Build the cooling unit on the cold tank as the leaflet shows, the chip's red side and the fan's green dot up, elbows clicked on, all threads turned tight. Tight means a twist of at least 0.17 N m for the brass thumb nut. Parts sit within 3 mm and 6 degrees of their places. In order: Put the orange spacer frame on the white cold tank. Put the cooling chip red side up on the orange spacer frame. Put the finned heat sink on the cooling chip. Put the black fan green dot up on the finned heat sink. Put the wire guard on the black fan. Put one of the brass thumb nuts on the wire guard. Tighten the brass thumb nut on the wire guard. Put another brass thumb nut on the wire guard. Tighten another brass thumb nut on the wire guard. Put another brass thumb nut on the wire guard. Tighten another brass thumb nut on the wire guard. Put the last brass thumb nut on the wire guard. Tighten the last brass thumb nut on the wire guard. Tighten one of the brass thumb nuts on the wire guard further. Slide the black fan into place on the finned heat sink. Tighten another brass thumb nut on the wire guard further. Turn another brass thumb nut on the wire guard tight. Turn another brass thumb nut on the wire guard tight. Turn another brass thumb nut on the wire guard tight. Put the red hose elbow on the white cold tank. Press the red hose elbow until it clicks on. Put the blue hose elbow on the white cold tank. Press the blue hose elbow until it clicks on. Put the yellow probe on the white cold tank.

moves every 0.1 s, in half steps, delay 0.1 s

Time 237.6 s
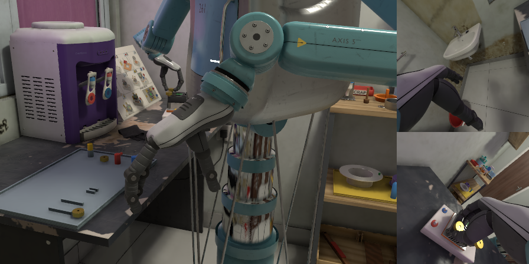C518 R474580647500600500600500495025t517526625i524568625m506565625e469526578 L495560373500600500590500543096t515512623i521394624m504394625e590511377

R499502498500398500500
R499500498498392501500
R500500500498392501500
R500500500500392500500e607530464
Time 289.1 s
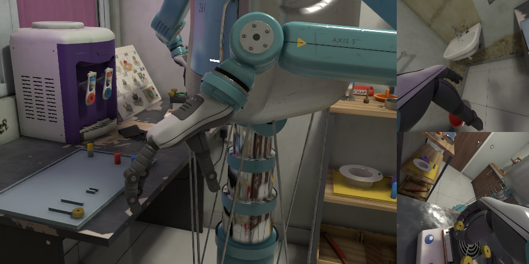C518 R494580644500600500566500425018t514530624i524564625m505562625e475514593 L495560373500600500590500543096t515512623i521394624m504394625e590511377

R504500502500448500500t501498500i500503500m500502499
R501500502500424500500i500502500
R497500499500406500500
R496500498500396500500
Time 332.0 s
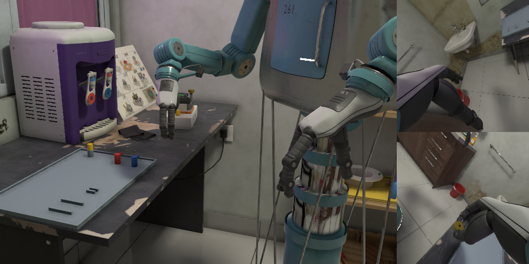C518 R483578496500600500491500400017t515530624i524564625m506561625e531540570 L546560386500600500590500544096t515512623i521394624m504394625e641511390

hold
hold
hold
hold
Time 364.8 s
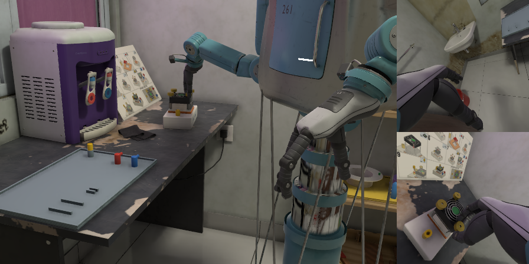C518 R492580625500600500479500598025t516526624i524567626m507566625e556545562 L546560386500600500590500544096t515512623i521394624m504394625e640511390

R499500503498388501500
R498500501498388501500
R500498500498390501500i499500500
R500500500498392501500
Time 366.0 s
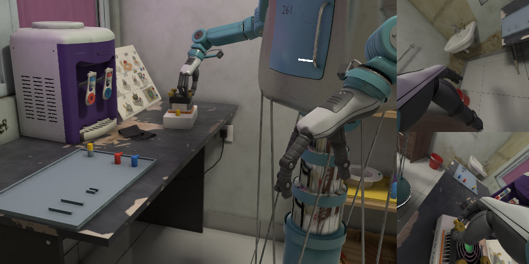C518 R492580625500600500450500413026t516526624i523568626m506567625e561511612 L546560386500600500590500544096t515512623i521394624m504394625e640511390

R498498501502388499500
R498498501502388499500
R501498502502388499500
R501500502502388499500
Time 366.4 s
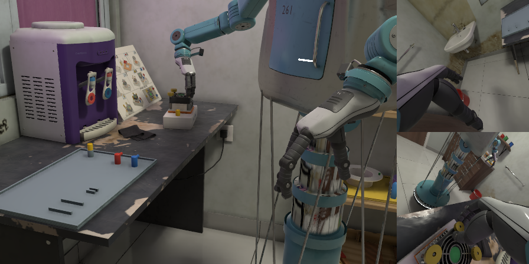C518 R492580625499600500530500405026t516526624i523568626m506568625e538506615 L546560385500600500590500544096t515512623i521394624m504394625e640511390

R498500501502396499500
R500498500500414500500
R500500500500440500500
R500500500499472498500
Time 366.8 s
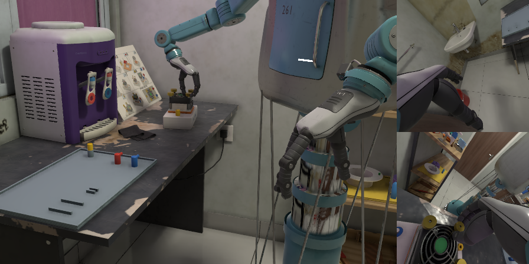C518 R492579625500600500584500447026t516526624i523568626m506568625e528502614 L545560385500600500590500544096t515512623i521394624m504394625e640511390

R499500498
R500500500500500500500
hold
hold
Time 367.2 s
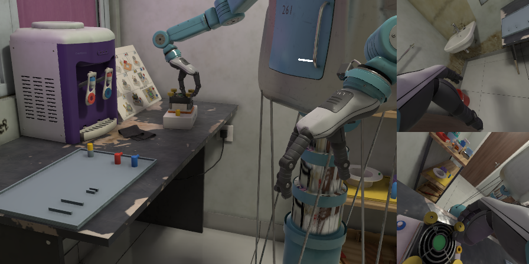C518 R492579625500600500588500453026t516526624i523568626m506568625e527502614 L545560385500600500590500544096t515512623i521394624m504394625e640511390

R499502498500502500500t499505500i500495500m500495500
R499502498500506500500
R499500498500510500500t500505500i500494500m500495500
R501500497500514500500t500502499i500499499m500499499
R501500497500530500500t501507498i500497499m500498499
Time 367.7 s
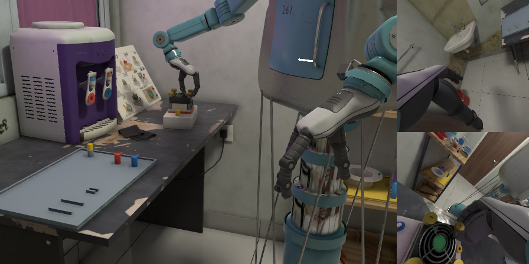C518 R492580625500600500586500449020t515529625i524564626m506564626e528502614 L546560385500600500590500544096t515512623i521394624m504394625e640511390

R500500500500548500500t501512496i499495498m500496498e510502501
R500500500500572500500
R500500500500592500500i499494498m500495498
R502500499500602500500t502512497
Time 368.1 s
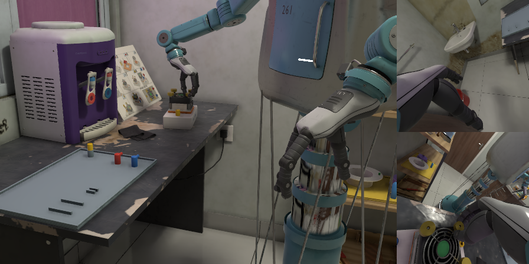C518 R492580625500600500564500423018t514530624i524564625m507563625e530503614 L545560386500600500590500544096t515512623i521394624m504394625e640511390

R502500499500606500500t503513496i499494498
R502500499500608500500
R502500499500608500500e602520494
R502500499500606500500t504514497
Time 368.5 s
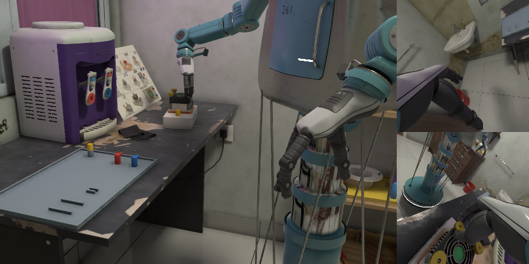C518 R492580625500600500492500400017t514530624i524563625m507562624e545508615 L545560386500600500590500544096t515512623i521394624m504394625e640511390

R502500499501606502500
R503500498501608502500
R503500498500608500500
R502502496500604500500
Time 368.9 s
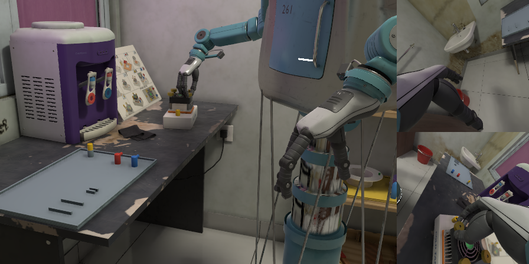C518 R492580625501600500423501436017t514530624i524563625m507562625e567512610 L546560386500600500590500544096t515512623i521394624m504394625e640511390

R502502496501602502500e565536441
R502500496501602502500e546558422
R500500496501602502500
R500502496501602502500
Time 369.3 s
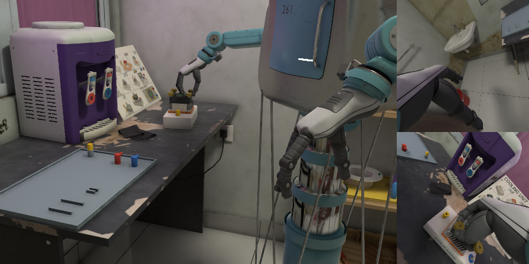C518 R492580625501600500400501507017t514531624i524564625m507563625e581519598 L546560386500600500590500544096t515512623i521394624m504394625e640511390

R498500497501602502500
R498500497502604499500t504512496i499492498m499494497
R498500497502606499500
R497500499502608499500e401556416
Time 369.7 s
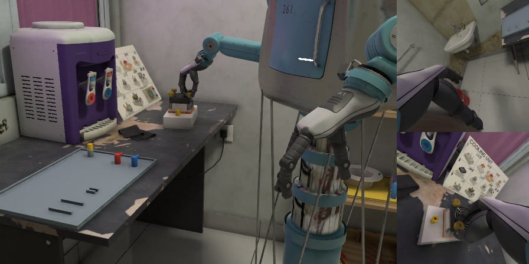C518 R493580625500600499432500573017t514531624i524564625m507563625e575536577 L546560385500600500590500544096t515512623i521394624m504394625e640511390

R497500499502608499500
R497500499502608499500
R497498499502608499500i498493498m500496499
R497498499501608497500
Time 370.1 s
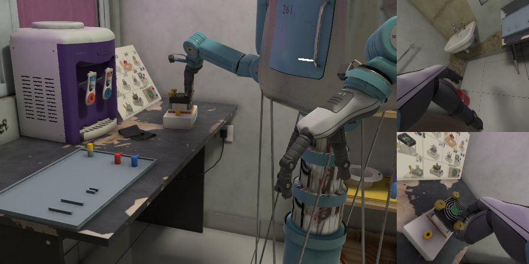C518 R493580625499600499504501600017t515530624i524563625m506561624e553545561 L546560385500600500590500544096t515512623i521394624m504394625e641511390

R498498501501606497500
R498498501501594497500
R498498501501578497500
R498498501502548499500
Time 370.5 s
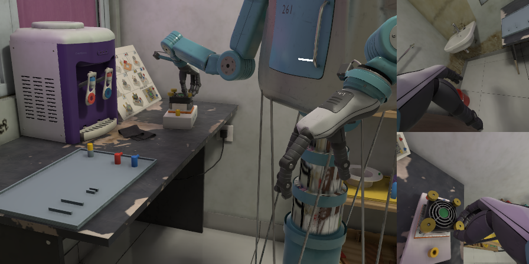C518 R492580625499600499571501570017t515530624i524563625m506561624e528542558 L545560385500600500590500544096t515512623i521394624m504394625e641511390

R498498501502520499500
hold
Rm500497499
Rt503508498i499495499m500499500
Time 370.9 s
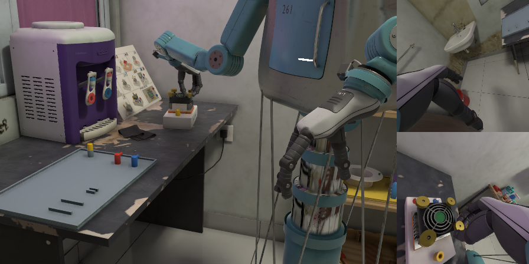C518 R492580625500600500585500552017t515530624i524563625m506561624e521540559 L546560385500600500590500544096t515512623i521394624m504394625e641511390

Rt501504499i500498499
R500498504500498500500t500499500i500500499m500500499
R500500504500496500500i500501500m500501500
R501500502500494500500t500499500i500502500m500502500
R500500500500488500500t501499500i500503501m500502500
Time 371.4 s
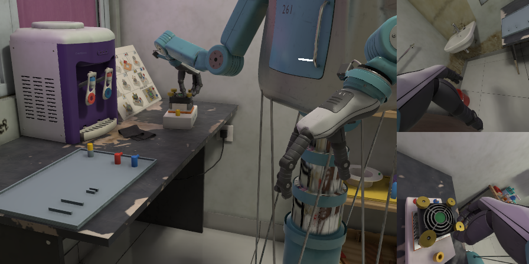C518 R492580625500600500584500554020t514528624i524564625m506563624e522540559 L546560385500600500590500544096t515512623i521394624m504394625e640511390

R500500500500480500500i500502500
R500500500500458500500
R500500500500436500500
R502500499500416500500
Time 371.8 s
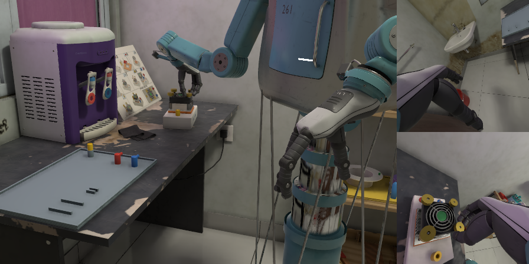C518 R492580625500600500573500568024t515527624i524566625m506564624e527542558 L545560386500600500590500544096t515512623i521394624m504394625e640511390

R502500499500402500500e610518507
R501500502500396500500
R501502502498396501500m500501500
R500502500498396501500e615484549
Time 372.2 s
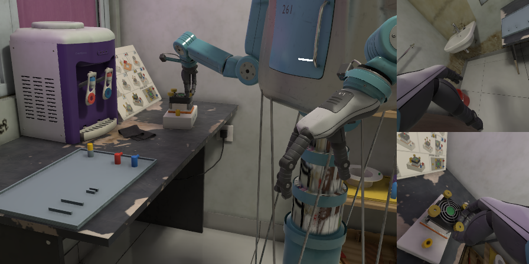C518 R492580625500600500514500599024t515527624i524567625m506564624e548545559 L546560385500600500590500544096t515512623i521394624m504394625e640511390

R500500500498396501500
R500500500498394501500m500501501
R500498500498394501500m500502501
R501500502498396501500
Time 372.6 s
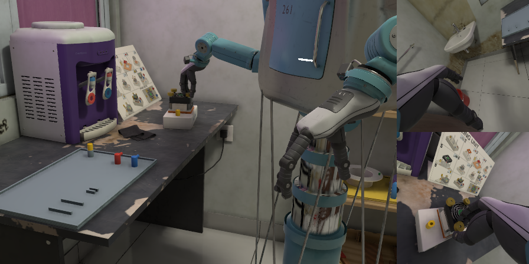C518 R492580625501600500440500580024t515527624i524567625m506565624e571539572 L546560385500600500590500544096t515512623i521394624m504394625e640511390

R501500502498396501500i500501500
R499500503497396502500
R499500503497396502500e486418598
R499498503498396501500m501500500
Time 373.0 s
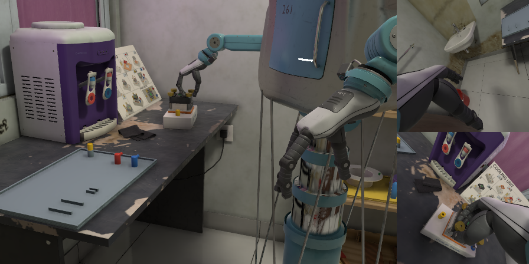C518 R493580625501600500401501515025t515527624i524567625m506567625e581521596 L546560385500600500590500544096t515512623i521394624m504394625e640511390

R497498502498394501500
R497498502498394501500
R497498499498394501500
R497498499500394500500
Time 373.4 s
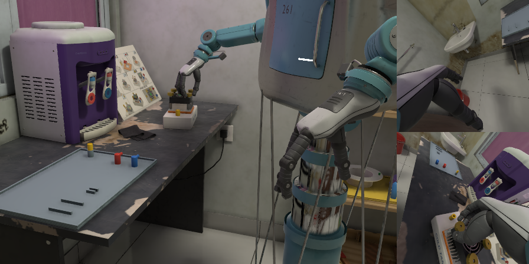C518 R492580625501600500418501442026t515527624i524568625m507567625e569512609 L546560385500600500590500544096t515512623i521394624m504394625e641511390

R497498499500396500500
R498498501500396500500
R500500500500394500500
R500500500500394500500
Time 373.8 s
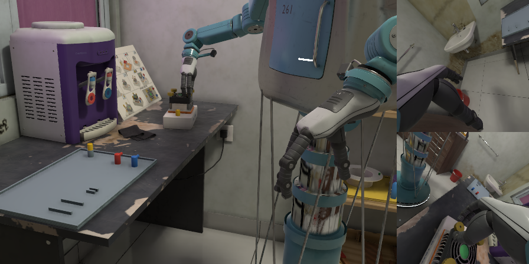C518 R492580625500600500482500402026t515527624i524568625m507567625e548508615 L545560386500600500590500544096t515512623i521394624m504394625e640511390

R498498501502396499500
R498498501502408499500
R500500500500426500500
R500500500500452500500
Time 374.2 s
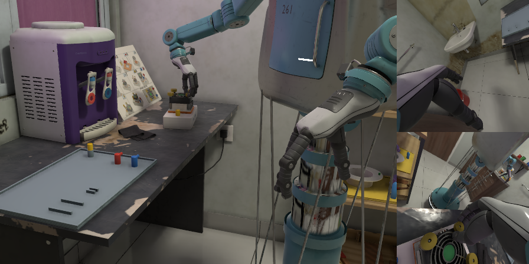C518 R492579625500600500554500416026t515527624i524568625m507567625e531504614 L545560385500600500590500544096t515512623i521394624m504394625e640511390

hold
hold
hold
hold
hold
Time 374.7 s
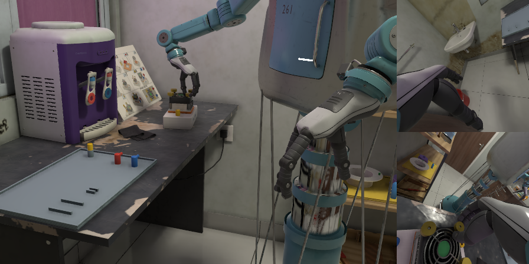C518 R492579625500600500570500429026t515527624i524568625m507567625e529503614 L546560385500600500590500544096t515512623i521394624m504394625e640511390

R499502498
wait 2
Rt500501500m500499500
R499500498t500505500i500496500m500495500
hold
R499500498500502500500t500505500m500495500
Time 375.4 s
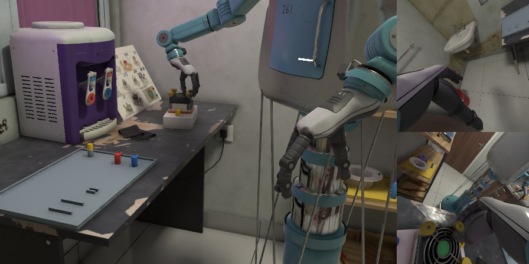C518 R492580625500600500570500429023t515528624i524567625m507566625e529503614 L546560385500600500590500544096t515512623i521394624m504394625e640511390

R500500500500504500500t500499500m500499500
R500500500500506500500t500510497i499496499m499496498
R500500500500510500500t502521493i498491498m499491496
R500500500500516500500t503529489i498487496m499487494
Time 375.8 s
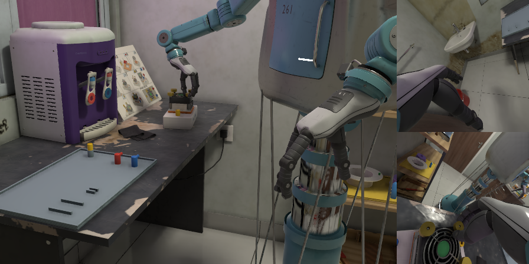C518 R492580625500600500568500427019t515529625i524564625m507563625e529503614 L546560385500600500590500544096t515512623i521394624m504394625e640511390

R502500499500524500500t503527489
R502500499500536500500t503528489i498486495m499487494
R502500499500558500500m499488495
R502500499500578500500
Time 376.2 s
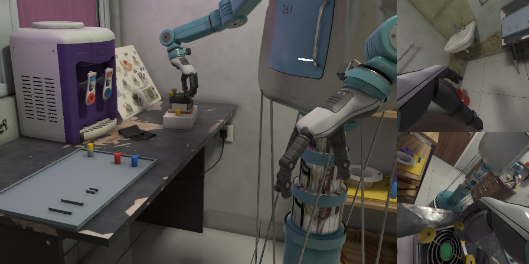C518 R492580625500600500554500416016t515531624i524563625m506561625e531504614 L545560386500600500590500544096t515512623i521394624m504394625e640511390

R501500497500588500500i498488496e565512507
R501500497498590501500
R501500497498590501500
R501502497500590500500
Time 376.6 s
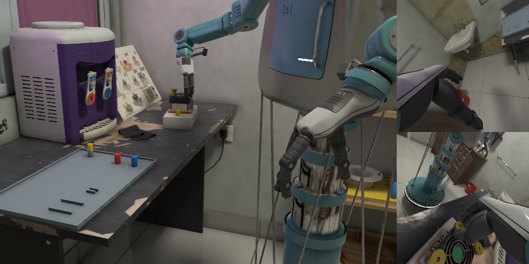C518 R492580625500600500497500400015t515531624i524562625m505560625e543507615 L545560386500600500590500544096t515512623i521394624m504394625e640511390

R501502497500590500500
R501502497501590502500e590518478
R501502497501590502500
R501502497498590501500
